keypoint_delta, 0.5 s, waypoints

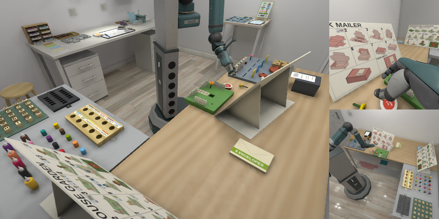R 386 453 897, 61 76 -23, -35 0 -94, 21, tips 15 22 124, 15 72 125, 6 44 74. Base. Camera 1357, -1 62 79, 100 2 0

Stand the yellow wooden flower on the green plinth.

R500500500500500504497500495t500500500i500499500m500500500 B568500503
